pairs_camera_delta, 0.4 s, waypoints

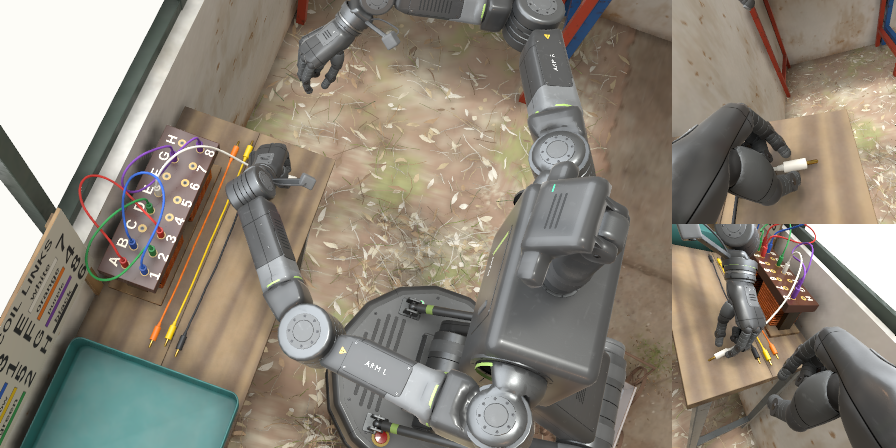R -37 -278 1541, -14 56 82, -88 32 -37, 9, tips 15 30 124, 16 65 126, 6 44 74, -10 41 66, -21 39 59. L -103 -102 1609, 20 31 93, 1 95 -31, 8, tips 15 -30 125, 16 -63 126, 6 -44 75, -10 -40 66, -21 -39 60. Base. Camera 1509, 10 -34 -94

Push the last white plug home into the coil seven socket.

R: position x=+0 y=+0 z=+1 rotation rx=-0.1 ry=+0.0 rz=+0.0 thumb thumb_x=+0 thumb_y=+0 thumb_z=+0 index index_x=+0 index_y=+1 index_z=+0 middle middle_x=+0 middle_y=+0 middle_z=+0 ring ring_x=+0 ring_y=+0 ring_z=+0 little little_x=+0 little_y=+0 little_z=+0 | L: position x=-1 y=+3 z=+11 rotation rx=+0.2 ry=+0.3 rz=-0.2 grip=-1 thumb thumb_x=+0 thumb_y=+0 thumb_z=+0 index index_x=+0 index_y=+0 index_z=+0 middle middle_x=+1 middle_y=+0 middle_z=+0 ring ring_x=-1 ring_y=+0 ring_z=+0 little little_x=+0 little_y=+0 little_z=-1 | base forward=+0 left=+0 turn_left=+0.0
